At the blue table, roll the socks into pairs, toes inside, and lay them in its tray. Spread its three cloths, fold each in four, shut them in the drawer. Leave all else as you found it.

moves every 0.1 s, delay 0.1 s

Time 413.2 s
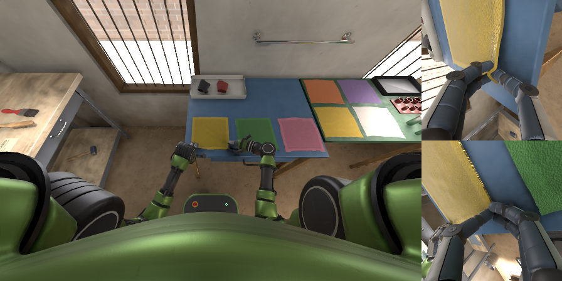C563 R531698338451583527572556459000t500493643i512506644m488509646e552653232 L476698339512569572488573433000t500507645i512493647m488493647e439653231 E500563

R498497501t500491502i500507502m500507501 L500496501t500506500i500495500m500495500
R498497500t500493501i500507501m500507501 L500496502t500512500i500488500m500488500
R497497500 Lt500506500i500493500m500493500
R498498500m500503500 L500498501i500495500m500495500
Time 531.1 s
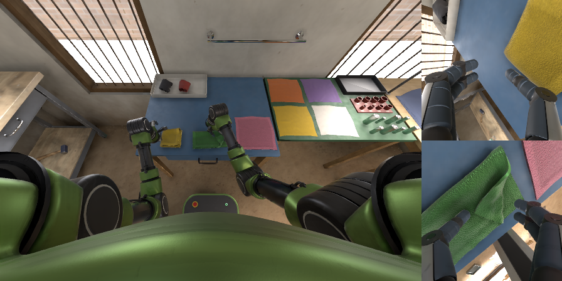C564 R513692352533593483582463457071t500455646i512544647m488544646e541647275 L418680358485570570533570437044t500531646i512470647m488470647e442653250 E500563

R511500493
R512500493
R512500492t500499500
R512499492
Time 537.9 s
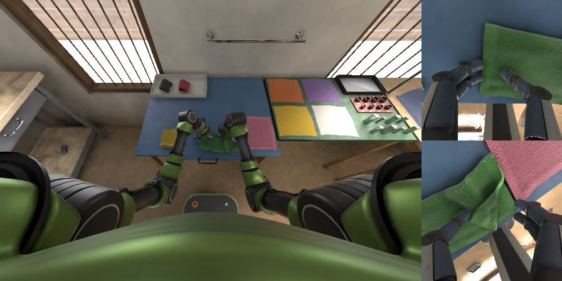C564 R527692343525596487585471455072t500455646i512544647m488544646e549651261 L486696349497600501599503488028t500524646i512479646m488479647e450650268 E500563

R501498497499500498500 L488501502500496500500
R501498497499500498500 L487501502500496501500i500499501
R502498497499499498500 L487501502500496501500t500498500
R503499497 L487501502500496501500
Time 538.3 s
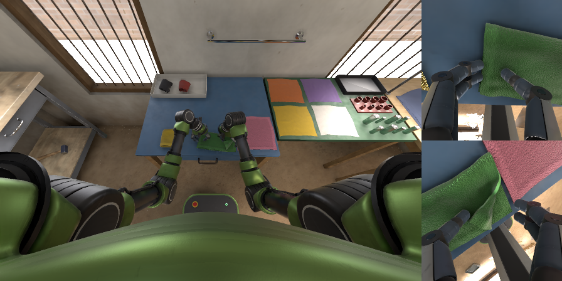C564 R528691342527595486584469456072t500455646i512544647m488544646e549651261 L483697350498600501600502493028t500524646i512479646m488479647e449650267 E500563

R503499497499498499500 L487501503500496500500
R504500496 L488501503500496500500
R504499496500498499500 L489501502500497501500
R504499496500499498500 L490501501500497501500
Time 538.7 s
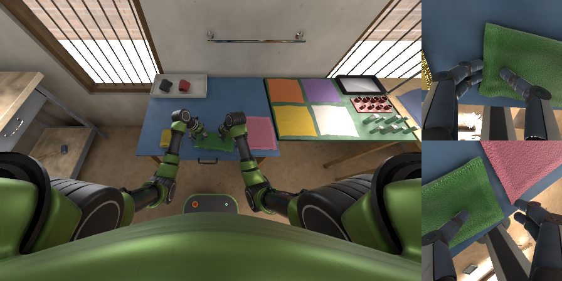C564 R529691341529595485585468458072t500455646i512544647m488544646e549651261 L479697352498600500600502497027t500523645i512478647m488479647e448650267 E500563

R504499497 L491501501500497501500
L493501500
L496501500
hold
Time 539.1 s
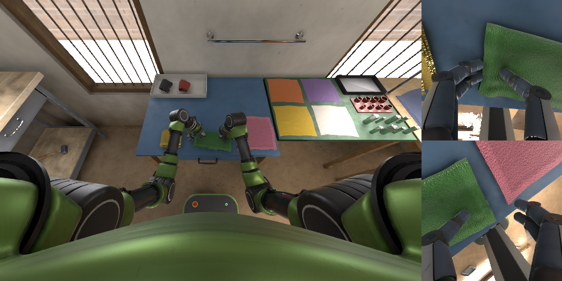C564 R530691341531594485584466458072t500455646i512544647m488544646e549652260 L476697352498600500600502500027t500523645i512478647m488479647e447650267 E500563

hold
R500498499500499501500 L499494499
R499496499501498502500i500499500m500499500 L498487499
R499495499501497503500t500501500 L498481500t500499500
R499495499501497503500 L497480501
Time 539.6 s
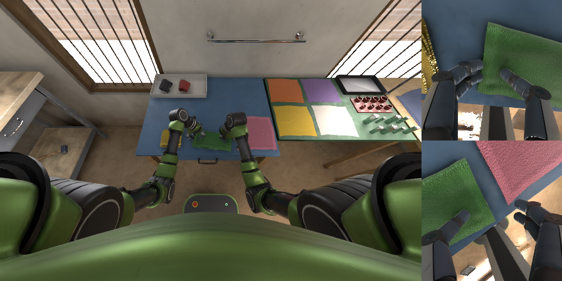C564 R530691341530594486585467459072t500455646i512544647m488544646e550652260 L476695352498600500600502500027t500522646i512478647m488478647e447650267 E500563

R500495499501497504500t500504500i500497500m500496500 L495482501501500500500t500501500
R500495500502497504500t500502500i500499500m500499500 L493486501502500500500t500502500i500499500m500499500
R500495500502497504500t500504500i500496500m500496500 L489488502503499500500
R500495500502496504500t500501500i500499500m500499500 L485490503504499499500t500502500
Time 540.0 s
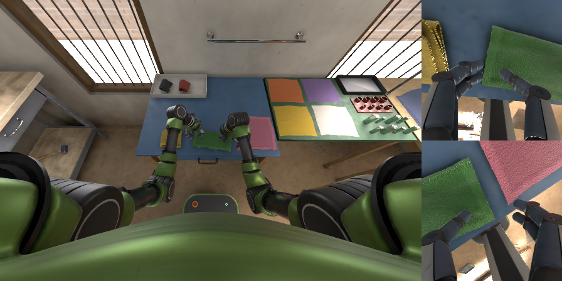C564 R530689341526596488588471462067t500457646i512542647m488541646e550652259 L474689353498600501600502500027t500523646i512478647m488478647e447650268 E500563

R500496500502496504500m500500501 L480491505504499499500t500501500m500499500
R499497500502496505500m500500501 L476492506505499499500t500501500i500499500m500498500
R499498500502496505500m500499500 L472492507505499500500t500501500
R499498500502496505500t500501500i500499500m500500499 L469493507505499500500t500502500i500498500m500498500
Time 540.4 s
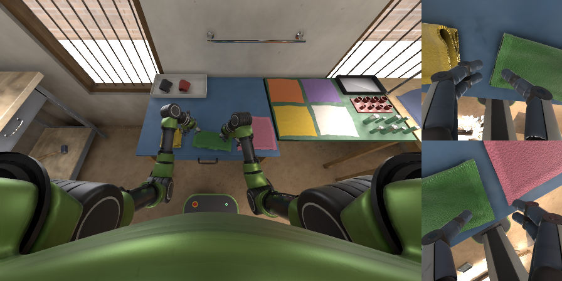C564 R530688341522597492591477465065t500459646i512541647m488541647e551652258 L468686355499600506600501502030t500524646i512477647m488477647e445650267 E500563

R499499501502496505500t500504499i500497499m500497499 L466494508505499500500t500501500
R499500501501496506500t500500499i500499500m500499500 L465495509505499500500t500502500i500498500
R499500501501496506500t500504500i500497500m500496500 L464495509505499500500t500501500m500499500
R500500502501496506500t500501500i500500501m500499500 L465496509505499500500t500502500i500498500m500498500
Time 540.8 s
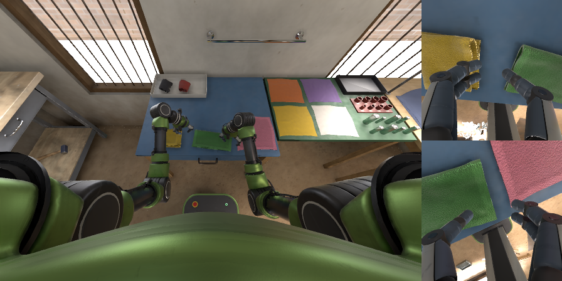C564 R529688342516599495594484470061t500461645i512539646m488539646e552652257 L457684358499599512600501503033t500526646i512475647m488475647e443650267 E500563

R500500502502496505500t500501500i500499500 L467497508504500500500t500501500
R499501502502496505500t500501500m500499500 L469497508504500500500t500501500
R499502502501496505500t500500501i500498500 L471498508503500500500
R499502502501496505500i500499500m500500501 L471498509t500501500i500499500m500499500
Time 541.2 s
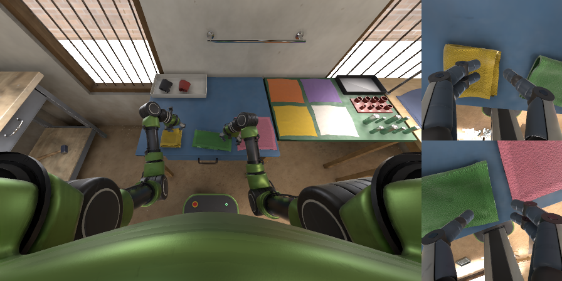C564 R529688343509600497596490474059t500462645i512538647m488538646e552652257 L445683361499598517600500503037t500527646i512474647m488474647e440650268 E500563

R499502503501496506500t500504500i500497500m500497500 L472498509502500500500
R499502503502496505500t500501500i500499500m500499500 L473498509502500500500t500502500i500498500m500498500
R500503503502496505500t500504499i500497500m500496500 L474498508502500500500
R500503502501496505500t500501500i500499500m500499500 L475498508502500501500
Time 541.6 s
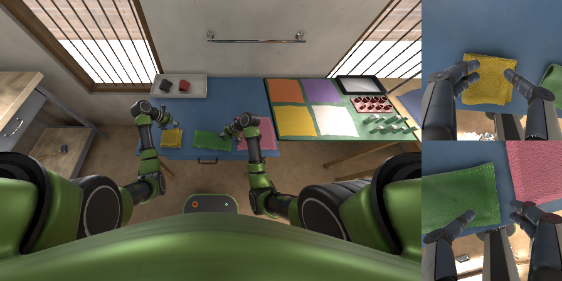C564 R528689344503600499598497479055t500464646i512536647m488536647e553652257 L435682365500598520600500503039t500528646i512473647m488473647e437649271 E500563

R500504502501496505500t500500499i500499500 L476499508502500501500
R499504502501497505500t500499500i500499500m500499500 L477499508502500501500t500501500i500499500m500499500
R499504502501497504500 L478499507502500500500
R499504503501497504500t500501500 L480499506t500501500
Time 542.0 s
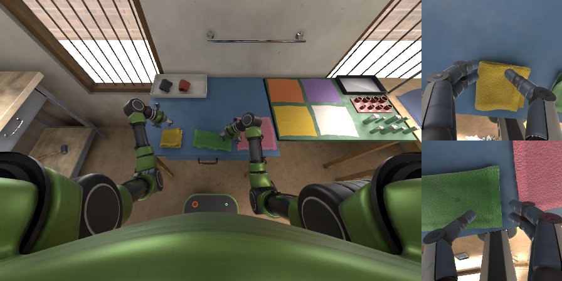C564 R528690345497600500599503483053t500465645i512535647m488535647e553652257 L426682368499598522600500503041t500530646i512472647m488471647e434647275 E500563

R499504503501497503500t500504500i500497500m500497500 L481499506502500500500
R500504502501498503500t500501500i500499500m500499500 L484498506
L489499503
Rm500501500
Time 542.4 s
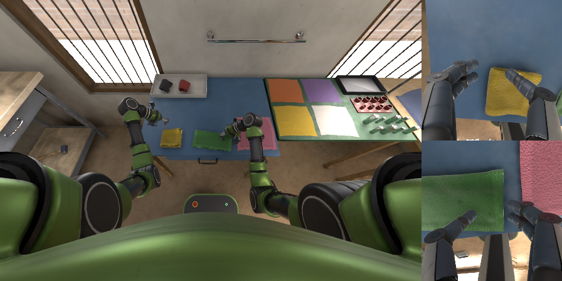C564 R527692346493600501599507487049t500467645i512533647m488533647e553652258 L419682370500597524600500503043t500530646i512471647m488471647e431646277 E500563

R500500499
hold
hold
R500503499
R499506500
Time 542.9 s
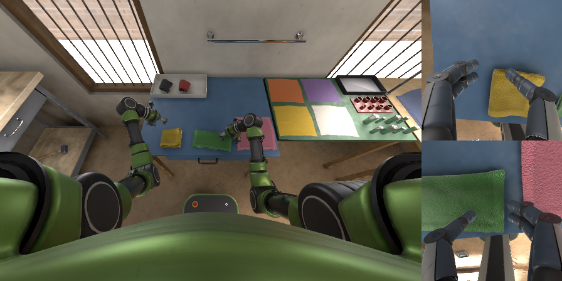C564 R527692346492600501599508487051t500466645i512533647m488533647e553652258 L418682371499597524600500503043t500531646i512471647m488471647e431646278 E500563

R498510500
R498511500
R498511499
R498509499
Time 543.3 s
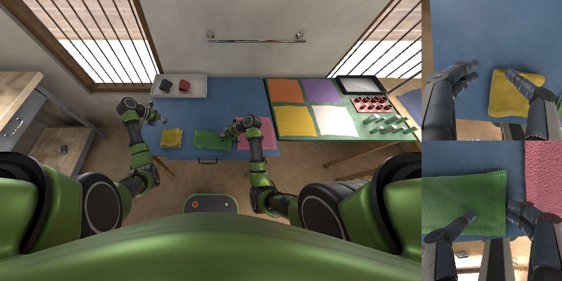C564 R527695346492600501599508487051t500466645i512533647m488533647e553652258 L418682371499597524600500503043t500531646i512471647m488471647e431646278 E500563

R498506499
hold
R499503499500499501500
hold
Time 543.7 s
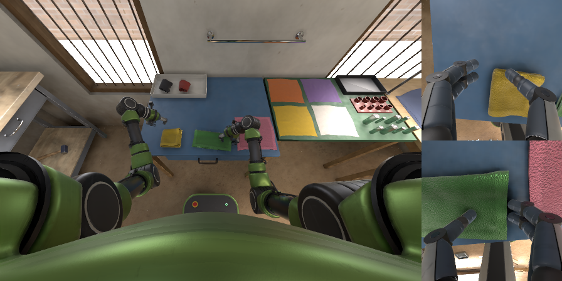C563 R525698349492600501599508486051t500466645i512534647m488534646e551653260 L417683374499597524600500502043t500531646i512471647m488471647e429647281 E500563

hold
R499503499t500501500i500497500m500497500
R498503500t500505500i500496500m500496500
R497503500t500510498i500492499m500492499
R496503500t500514497i500489498m500489498
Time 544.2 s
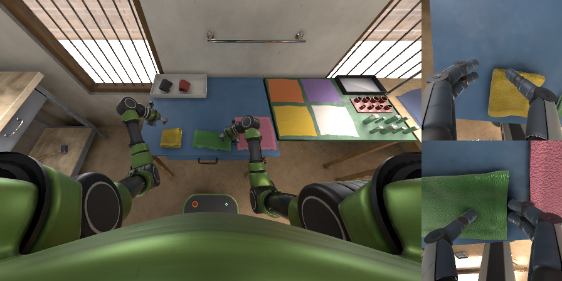C563 R524698349492600501599508487050t500467645i512534646m488534646e551653261 L417683375499597524600500502043t500531646i512471647m488471647e429647281 E500563

R496503499t500512497i500489498m500489498
R497502499t500510498i500491499m500491499
R497501499500500501500t500508499i500492500m500492500
R498501499t500507499i500494499m500494499
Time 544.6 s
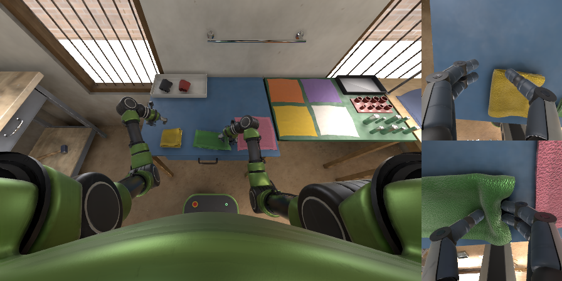C564 R524698347491600501599509488025t500480642i512523645m488523644e553652258 L418682371499597524600500503043t500531646i512471647m488471647e431646278 E500563

R498501499t500506499i500494499m500494499
R498501499t500503501i500496500m500497500
Rt500499502i500499501m500500501
Rt500498502i500500501
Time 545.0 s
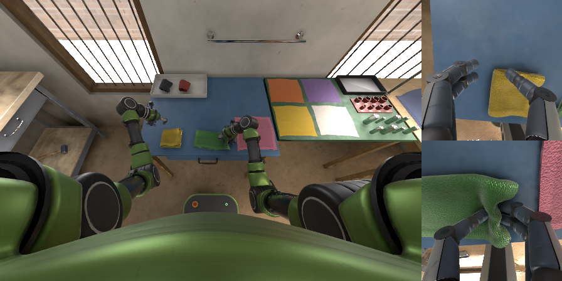C564 R523698347491600501599509488014t500486642i512517644m488516644e553652258 L418682371499597524600500503043t500531646i512471647m488471647e431646278 E500563

Rt500497502m500501501
Rt500497502i500500501
Rt500497502m500501501
R500502499
Rt500497501
R499503499t500496501i500501500
R497503499500500498500t500495502
R496503499t500495502m500501501
